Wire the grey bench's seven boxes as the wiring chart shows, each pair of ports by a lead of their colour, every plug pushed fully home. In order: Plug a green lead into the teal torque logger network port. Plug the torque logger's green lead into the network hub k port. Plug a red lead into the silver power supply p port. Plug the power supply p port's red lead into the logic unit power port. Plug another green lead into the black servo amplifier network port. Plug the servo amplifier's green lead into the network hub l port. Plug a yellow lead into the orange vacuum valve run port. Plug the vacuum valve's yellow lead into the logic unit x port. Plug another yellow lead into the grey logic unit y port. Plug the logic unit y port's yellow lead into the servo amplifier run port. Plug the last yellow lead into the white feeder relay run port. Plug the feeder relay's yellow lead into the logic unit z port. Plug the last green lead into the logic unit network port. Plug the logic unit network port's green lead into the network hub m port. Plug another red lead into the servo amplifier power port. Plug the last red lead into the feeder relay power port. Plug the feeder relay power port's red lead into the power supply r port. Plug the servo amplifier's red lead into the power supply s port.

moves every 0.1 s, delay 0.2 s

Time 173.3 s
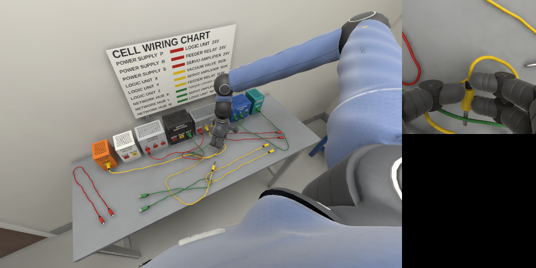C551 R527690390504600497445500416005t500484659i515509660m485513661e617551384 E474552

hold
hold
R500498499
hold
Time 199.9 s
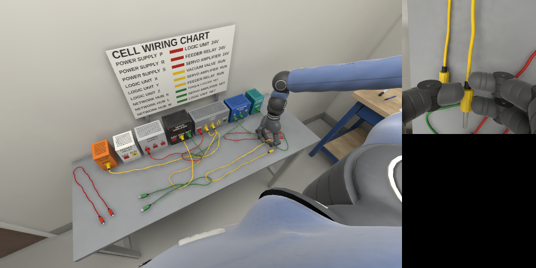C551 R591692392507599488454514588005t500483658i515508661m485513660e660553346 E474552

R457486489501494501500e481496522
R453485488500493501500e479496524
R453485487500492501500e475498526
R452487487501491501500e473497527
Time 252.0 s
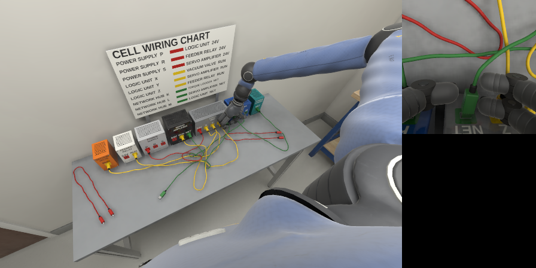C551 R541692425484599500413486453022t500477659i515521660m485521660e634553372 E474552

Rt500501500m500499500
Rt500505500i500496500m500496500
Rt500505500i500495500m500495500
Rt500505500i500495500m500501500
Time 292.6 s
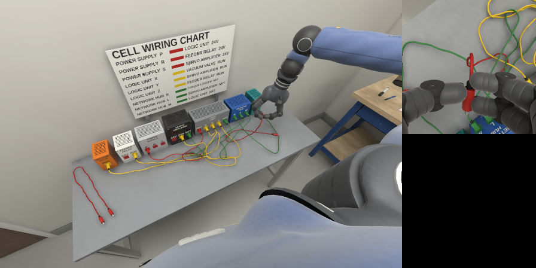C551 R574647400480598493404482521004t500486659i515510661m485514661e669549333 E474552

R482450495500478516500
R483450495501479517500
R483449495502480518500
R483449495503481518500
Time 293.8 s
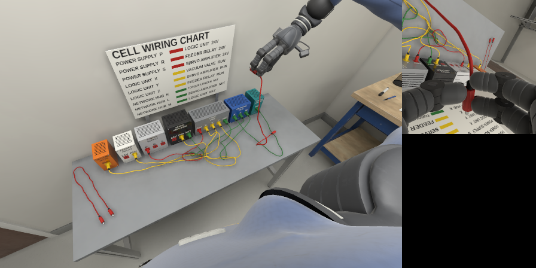C551 R549583394433567470460432438003t500486659i515510661m485514661e670545331 E474552

R477451490508492505500
R476452490506493504500
R477453489505494503500e490483513
R476453488505495503500e491478510
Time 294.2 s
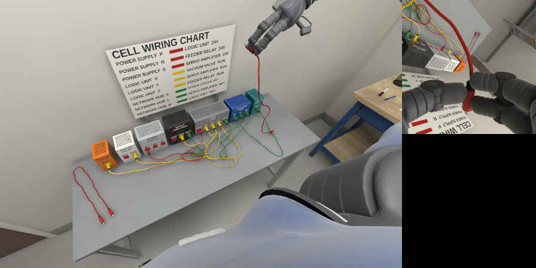C551 R540561390430564469477439424003t500486659i515510660m485514661e667542336 E474552

R472444486505495504500e489473511
R467435483506494503500e485470517
R465433482506494503500
R468442484506495500500
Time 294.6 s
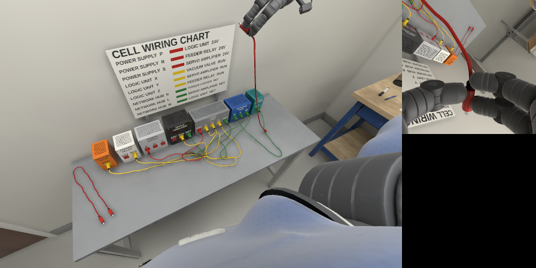C551 R532545387430564468484442420003t500486659i515510660m485514661e663536341 E474552

R474454488506496498500
R480462490505497497500e482469512
R485471492504497497500e488467503
R492483494e494480499
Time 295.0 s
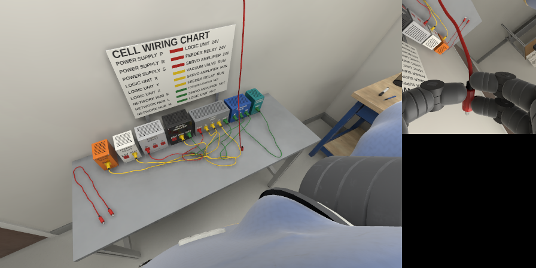C551 R519520382433567469491451413003t500486659i515510660m485514661e653521352 E474552

R497494496501500500500
hold
R500499499
hold
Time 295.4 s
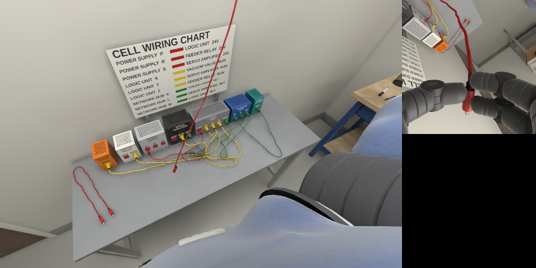C551 R516512380435570470492454411003t500486659i515510661m485514661e649511353 E474552

hold
hold
hold
hold
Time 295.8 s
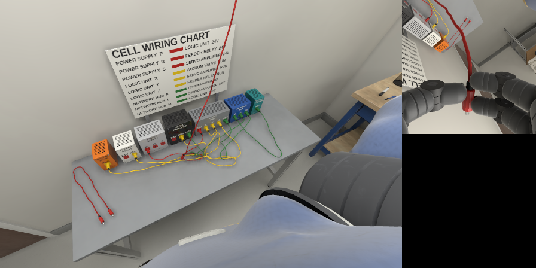C551 R516513380435570470492454411003t500486659i515510661m485514661e649512352 E474552

hold
hold
hold
hold
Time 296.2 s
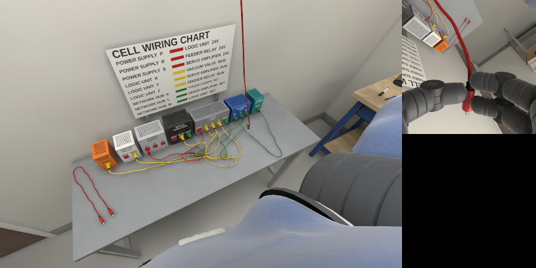C551 R516513380435570470492454411003t500486659i515510660m485514661e649512352 E474552

hold
hold
hold
hold
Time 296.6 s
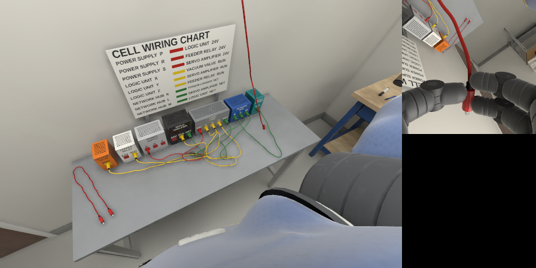C551 R516513380435570470492454411003t500486659i515510660m485514661e649512352 E474552

hold
hold
hold
hold
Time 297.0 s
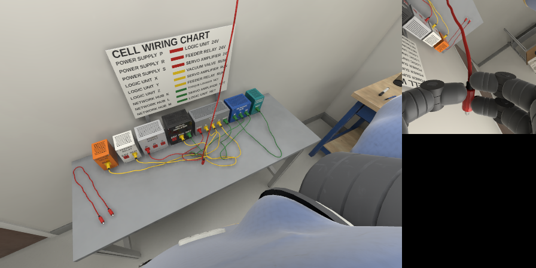C551 R516513380435570470492454411003t500486659i515510661m485514661e649512352 E474552

hold
hold
hold
hold
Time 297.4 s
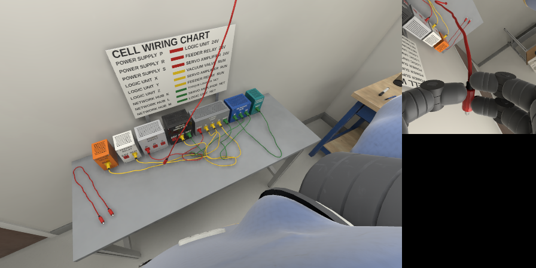C551 R516513380435570470492454411003t500486659i515510661m485514661e649512352 E474552

hold
hold
hold
hold
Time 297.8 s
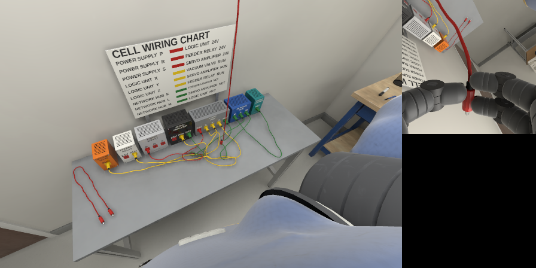C551 R516513380435570470492454411003t500486659i515510660m485514661e649512352 E474552

hold
hold
hold
hold
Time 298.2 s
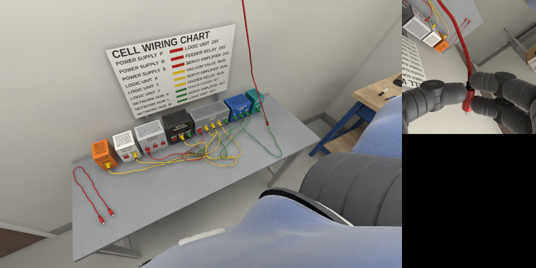C551 R516513380435570470492454411003t500486659i515510660m485514661e649512352 E474552

hold
hold
hold
hold
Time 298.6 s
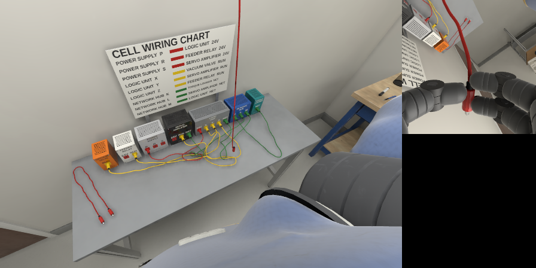C551 R516513380435570470492454411003t500486659i515510660m485514661e649512352 E474552

hold
hold
hold
hold
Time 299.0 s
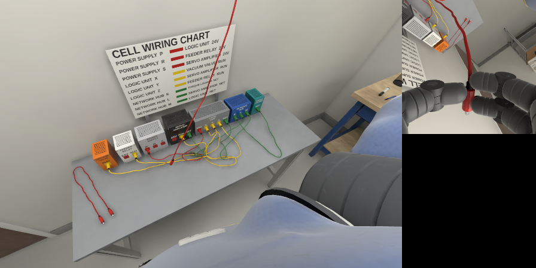C551 R516513380435570470492454411003t500486659i515510661m485514661e649512352 E474552

hold
hold
hold
hold
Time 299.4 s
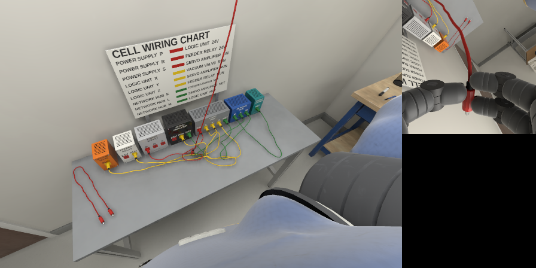C551 R516513380435570470492454411003t500486659i515510661m485514661e649512352 E474552

hold
hold
hold
hold
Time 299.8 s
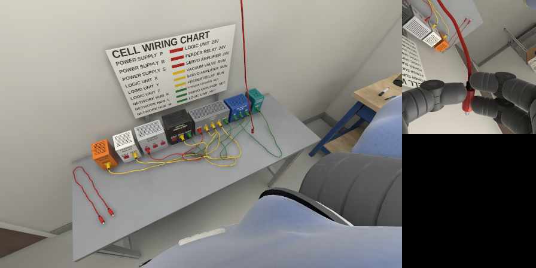C551 R516513380435570470492454411003t500486659i515510660m485514661e649512352 E474552

hold
hold
hold
R487500489502500496500e494489502
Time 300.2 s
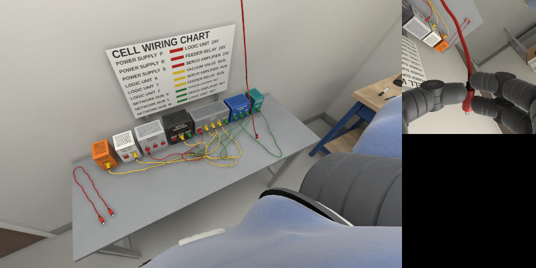C551 R516513380435570470492454411003t500486659i515510660m485514661e649512352 E474552

R474502480504500492500t500517488i500486491m500484491e486478506
R463504473504500492500t500519487i500484490m500483490
R458505468503500495500
R458506468
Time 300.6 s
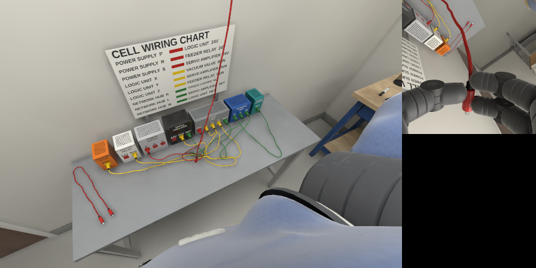C551 R510514376439574472489457410003t500486659i515510660m485514661e645506354 E474552

R459506468500500500500i500484490m500482490e487495510
R460507468e486495510
R459506467e483496512
R457506467e480496514
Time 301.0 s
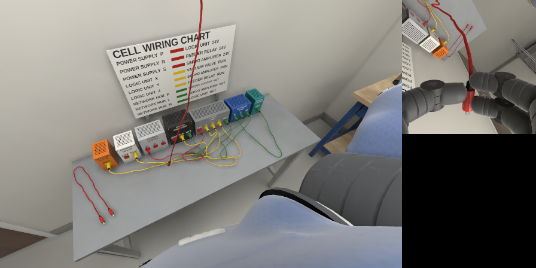C551 R492517363444579474486461409003t500486659i515510661m485514661e637500360 E474552

R457505467e477495515
R457506467e475494515
R458506468e472494515
R458506468e470493515
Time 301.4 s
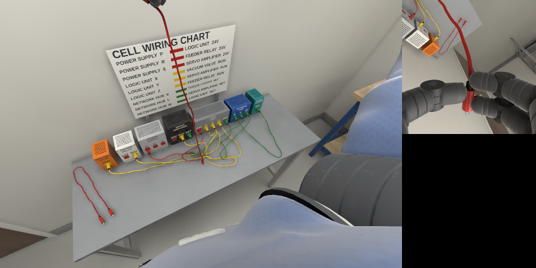C551 R473520350444579474486461409003t500486659i515510661m485513661e625495367 E474552

R458506468e467491514
R458506468e464490514
R459509468e463492513
R464518471e467498513
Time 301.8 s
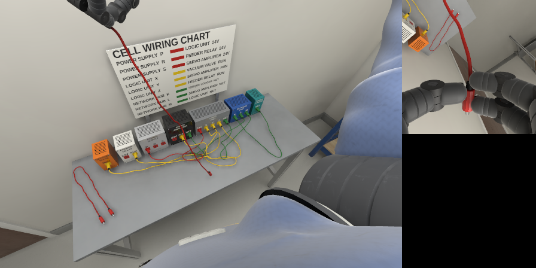C551 R454524336444579474487460409003t500486659i515509661m485513661e608488374 E474552

R473528477e474506513
R489537487e490517512
R504543496e506527511
R513544503e516530508
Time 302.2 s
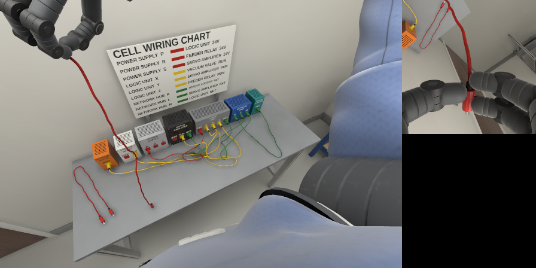C551 R439532325444579474487460409003t500486659i515509661m485513661e591485380 E474552

R516544506e520530506
R515544505500500500500e519530506
R513545504500500499500e517530506
R512546504500501498500e515529505
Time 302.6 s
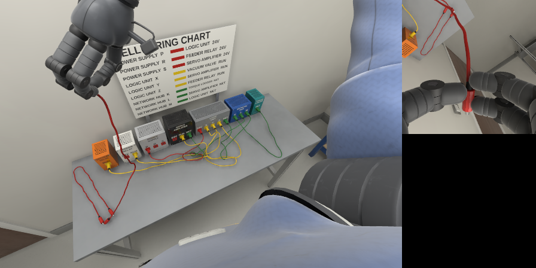C551 R443552325443578474487460409003t500486659i515509661m485513661e595495383 E474552

R512547504500503497500e513527505
R512547504500504494500e501520505
R510548503501505490500e488510508
R508549502503505487500e477504511
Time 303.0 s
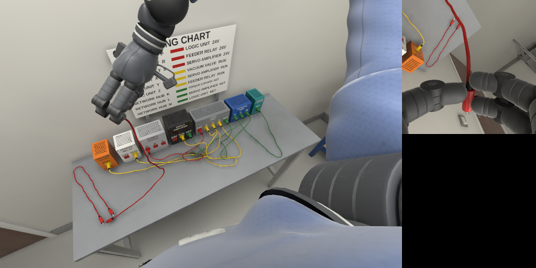C551 R449573328444579474484460410003t500486659i515509661m485513661e599507386 E474552

R507548502504505486500e469502511
R507548502504506486500e466502511
R508549502504507487500e464504510
R508549502504507487500e462508511
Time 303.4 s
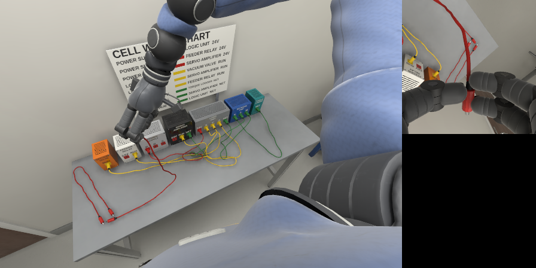C551 R453596330457588480471465411003t500486659i515509661m485513661e588510391 E474552

R508549502504506488500e461512510
R508548502504506489500e463515509
R508548502504507489500e463519509
R508549504505507490500e464522508
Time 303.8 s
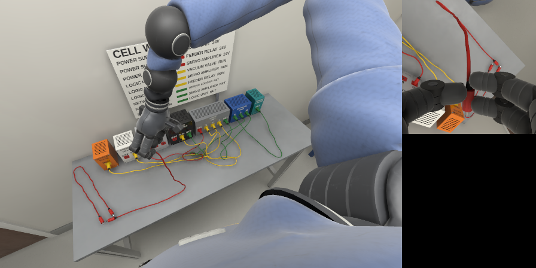C551 R458619332473595487457476413003t500486659i515509661m485513661e571513396 E474552

R507549507505507490500e468523508
R507545514505507491500e473522505
R507541523505508491500e482520504
R506536530505511492500e489518503
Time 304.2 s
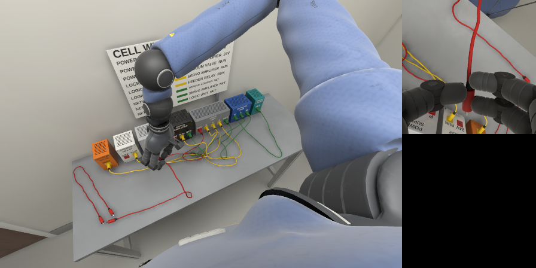C551 R462642335487599494445488417003t500486659i515509661m485513661e554523400 E474552

R506533535506513492500
R505531538506515493500
R505530538505515494500
R505528535504514495500
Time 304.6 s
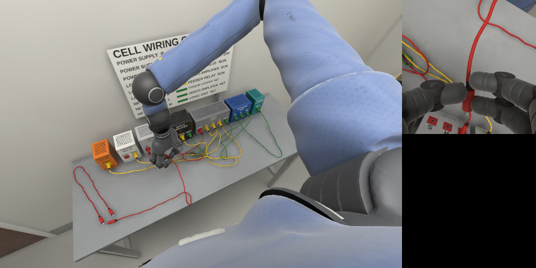C551 R465660349500600502432501427003t500486659i515509661m485513661e547531401 E474552

R505526532504512496500e502514502
R505526530503511497500e502515501
R503525529503511498500e503515501
R503525527502509498500
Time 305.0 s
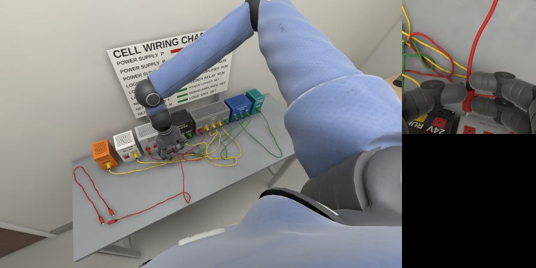C551 R469673365509599505419511443003t500486659i515509661m485513661e546539401 E474552

R502523525502507498500
R499520520
R496517515501501500500
R495512510
